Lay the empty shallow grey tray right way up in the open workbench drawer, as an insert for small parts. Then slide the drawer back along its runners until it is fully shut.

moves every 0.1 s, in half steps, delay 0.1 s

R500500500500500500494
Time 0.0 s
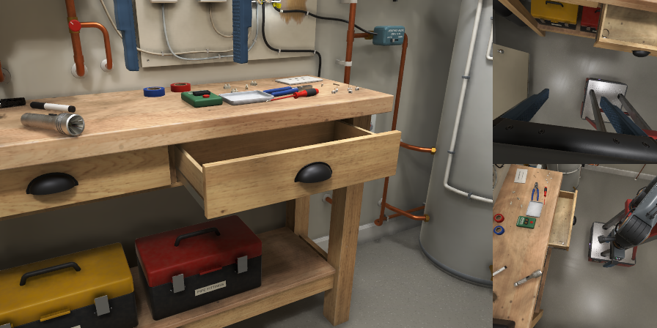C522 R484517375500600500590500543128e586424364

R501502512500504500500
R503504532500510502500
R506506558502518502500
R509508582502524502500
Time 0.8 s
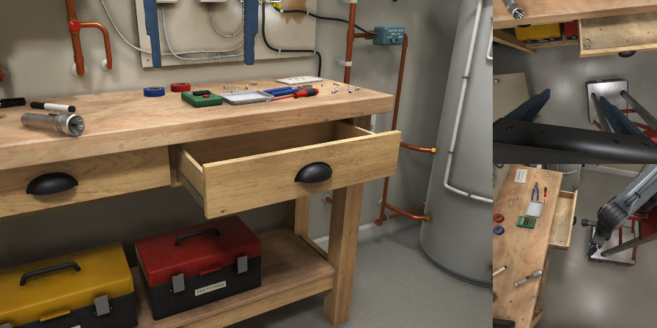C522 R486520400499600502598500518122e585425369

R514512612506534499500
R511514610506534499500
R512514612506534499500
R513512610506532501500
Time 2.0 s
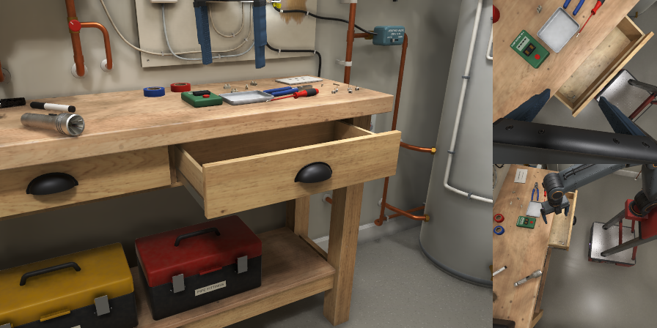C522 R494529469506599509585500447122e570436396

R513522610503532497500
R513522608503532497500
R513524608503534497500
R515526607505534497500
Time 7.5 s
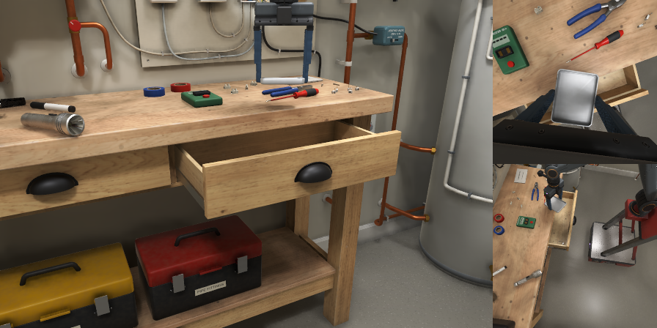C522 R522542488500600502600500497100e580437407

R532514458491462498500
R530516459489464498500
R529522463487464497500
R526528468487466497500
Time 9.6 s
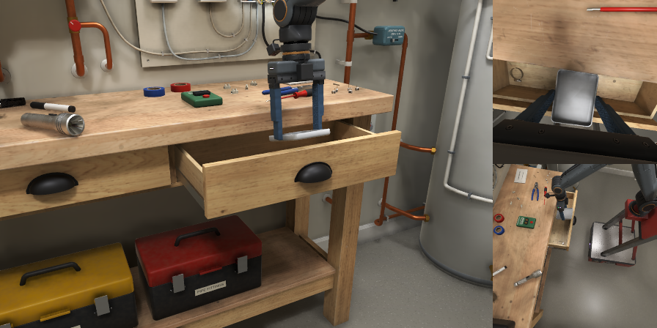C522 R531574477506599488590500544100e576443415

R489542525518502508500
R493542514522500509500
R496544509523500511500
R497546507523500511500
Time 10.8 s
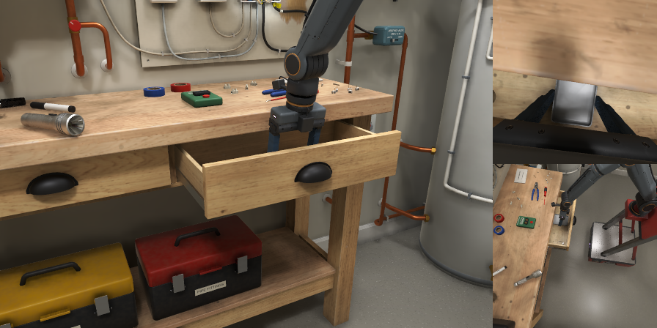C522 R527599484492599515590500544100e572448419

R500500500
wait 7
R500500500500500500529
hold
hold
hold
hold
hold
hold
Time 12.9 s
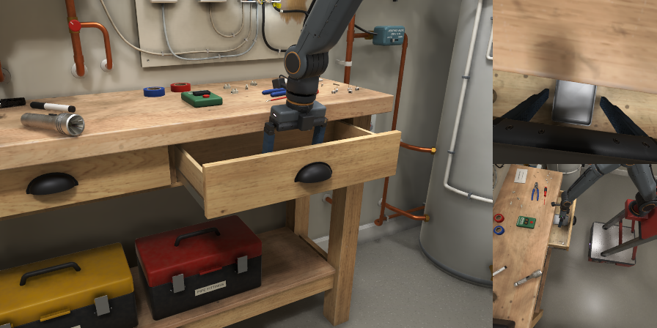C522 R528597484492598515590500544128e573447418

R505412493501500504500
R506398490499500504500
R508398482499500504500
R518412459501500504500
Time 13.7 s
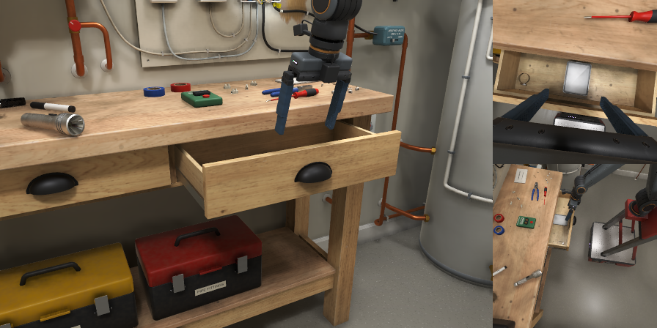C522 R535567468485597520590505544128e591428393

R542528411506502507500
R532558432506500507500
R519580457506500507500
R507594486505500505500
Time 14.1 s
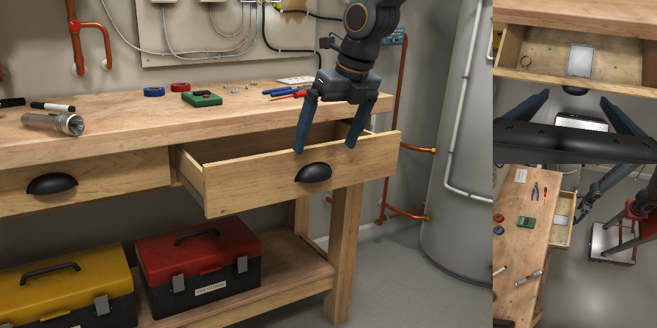C522 R543575452481595525590507544128e597424383

R500588502505500503500
R494566511
R495542513
R498518509
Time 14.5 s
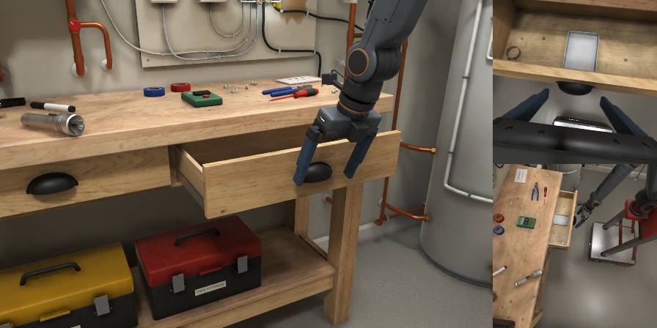C522 R543591453479594527590508544128e587430395

R499506504
R500500500
R500500500500500500500
R500500502
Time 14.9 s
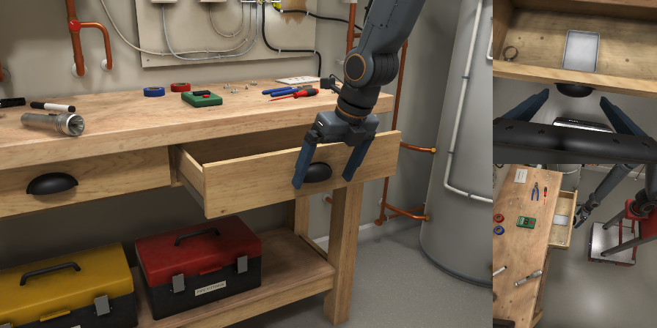C522 R542593453479594527590507544128e586431398

R494498511
R486496521
R485496528505500503500
R486498530507500505500
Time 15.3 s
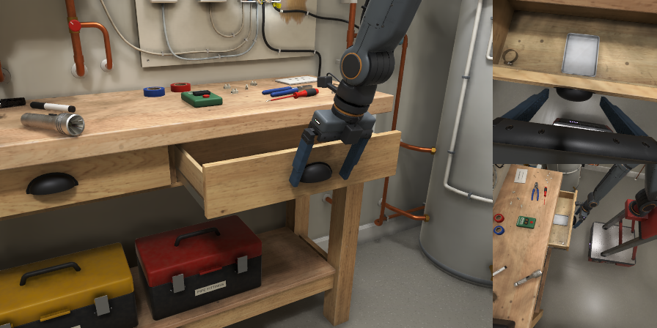C522 R541592456479594527590508544128e585432399

R484500530508500509500
R473498547515500511500
R468498562521502512500
R462498578527502511500
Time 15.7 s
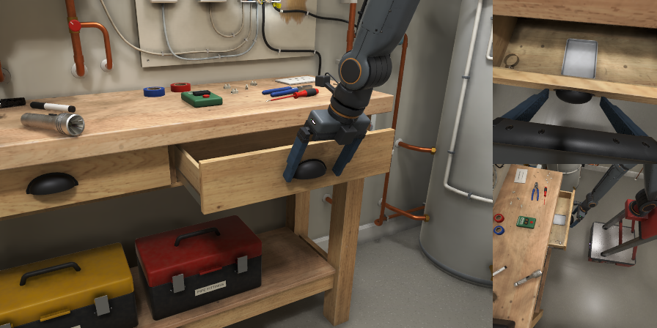C522 R537592464474590535590509543128e584433402

R462498580530502508500
R462498582534502505500
R464498579533502501500
R462498580531500503500
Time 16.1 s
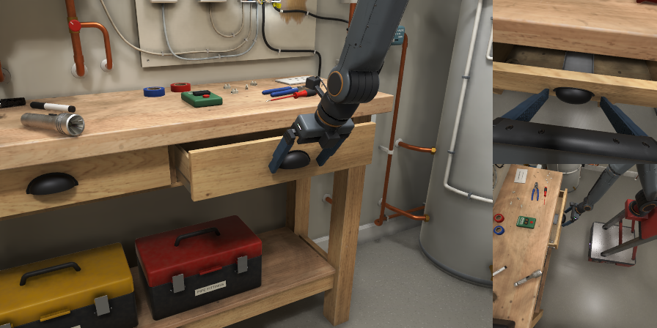C522 R530592480470579554590504544128e577439408

R462500580528500508500
R465500573525500511500
R470498562521500510500
R477498546513500505500
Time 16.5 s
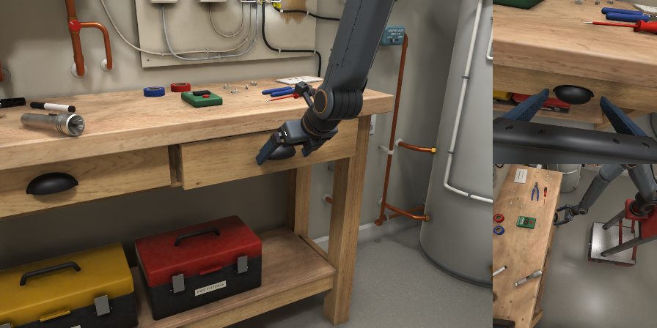C522 R522592495467566568590501544128e570447416

R483498536507500503500
R487498527
R490500521
R493502514500500500500
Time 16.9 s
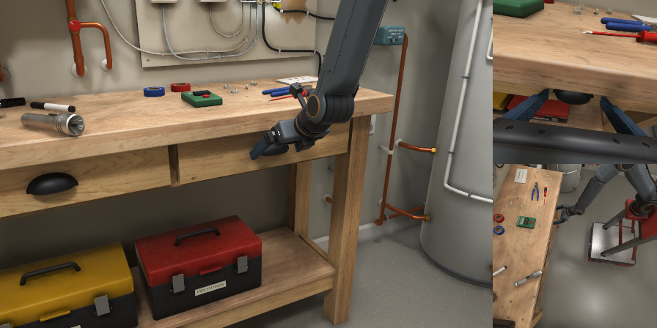C522 R519592502465562571590500544128e568451420

R494502511
R497500507
hold
hold
R509498486
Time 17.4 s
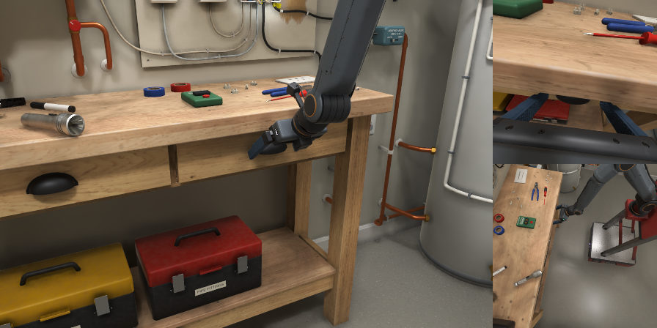C522 R518592504465562571590500544128e568452421

R519494463498500498500
R533488436495500495500
R540484418490500494500
R542478411489500494500
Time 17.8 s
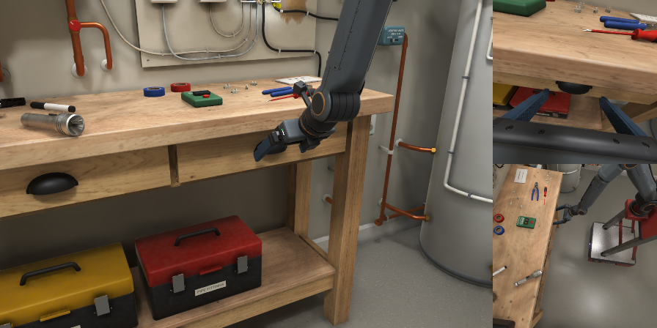C522 R523591495467564569590500544128e570448417

R541476415487500495500
R531480436487500495500
R519486457491500496500
R509494478495500497500
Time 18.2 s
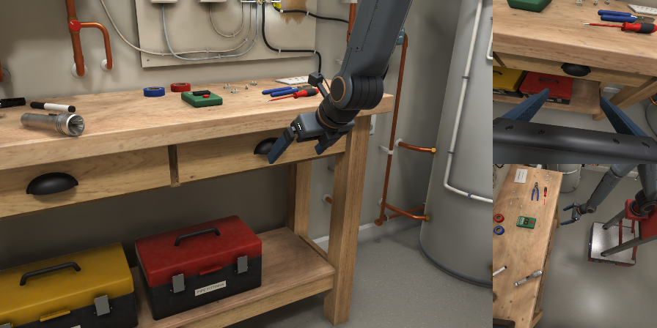C522 R530586480469570564590500544128e576438406

R504498491
hold
hold
hold
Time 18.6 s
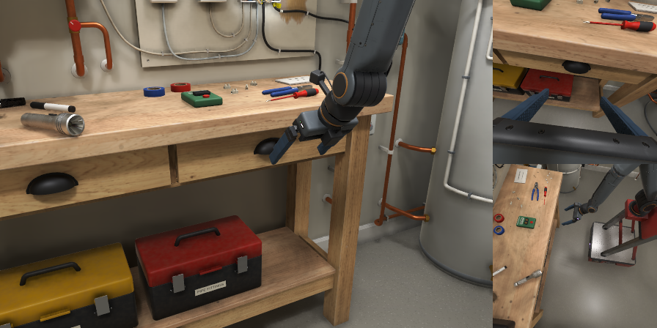C522 R531586478470572563590500544128e577437404

hold
hold
hold
hold
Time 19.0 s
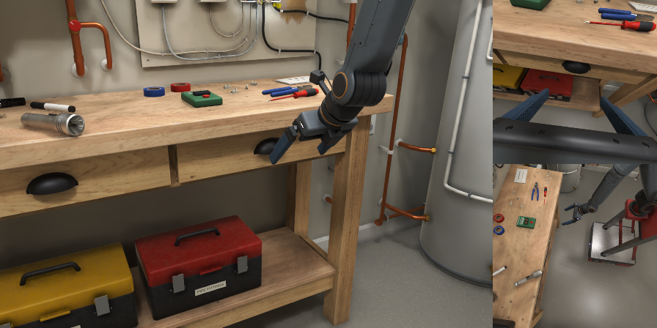C522 R531586478470572563590500544128e577437404

hold
hold
hold
hold
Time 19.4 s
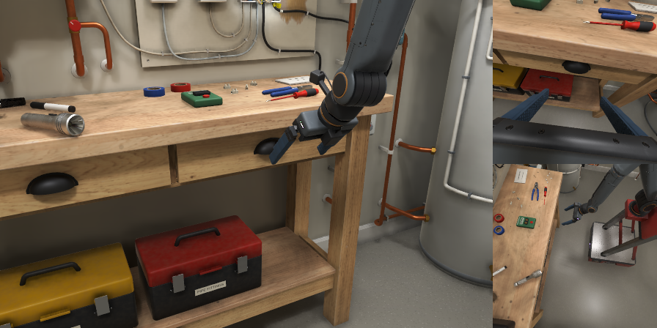C522 R531586478470572563590500544128e577437404

done
